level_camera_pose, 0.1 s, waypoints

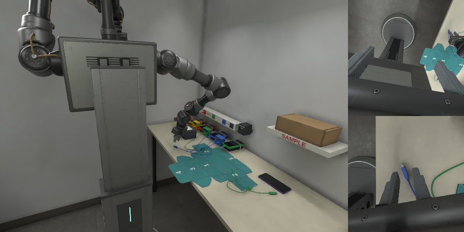R 36 589 1183, -20 95 23, 76 0 65, 24. L -308 13 1017, 0 100 0, 90 0 43, 110. Base. Camera 653, 1 32 95, 100 -3 0
R509647546480595523576500565024 L423503504500600500590500543110 B500500500

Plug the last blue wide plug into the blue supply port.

R509657544477595520566500575024 B501500500
